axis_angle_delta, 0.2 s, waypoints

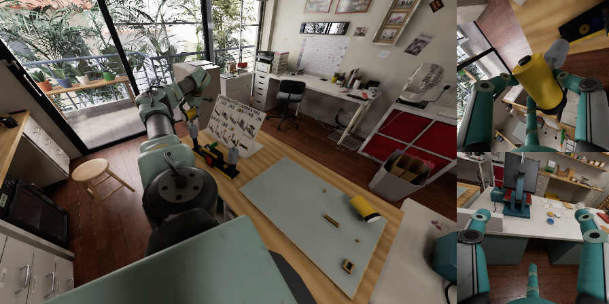R 271 -544 279, 95 10 -29, 2 -97 -25, 142, tips 0 -82 147, 71 41 147, -71 41 147. L 176 893 277, -22 49 -84, 31 -78 -54, 52, tips 0 43 147, 24 -18 145, -24 -17 144. Base. Head 66 41. Camera 56 77 672, 30 69 -66, 92 -40 0

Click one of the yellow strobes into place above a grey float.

right position: 0.0 -0.1 0.0
left position: 0.0 -0.2 -0.6; rotation: -0.98 0.14 0.16 0.4; gripper: 3.7; thumb: 0.0 -2.9 -0.9; index: -0.4 2.0 -0.5; middle: 0.4 1.9 -0.5
base: 0.0 0.0 0.0
